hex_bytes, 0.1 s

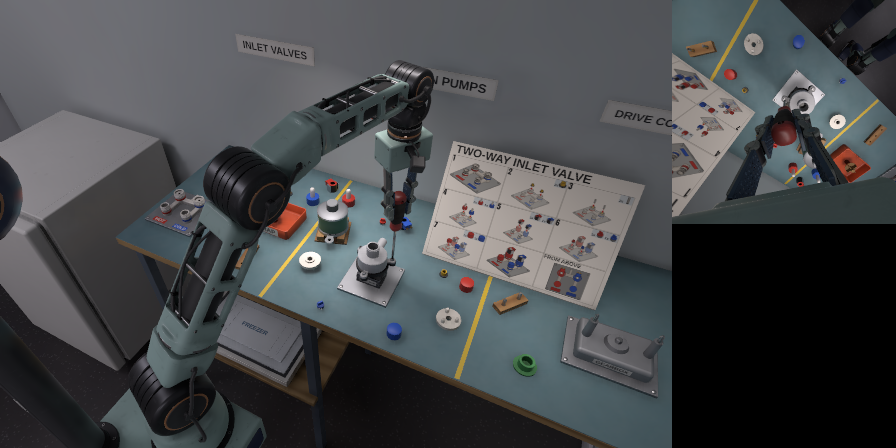R 120 626 736, 1 100 1, -89 1 -45, 31. Base. Camera 868, -1 68 74, 100 2 0

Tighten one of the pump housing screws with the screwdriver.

800800800807803A8AFFC800800800
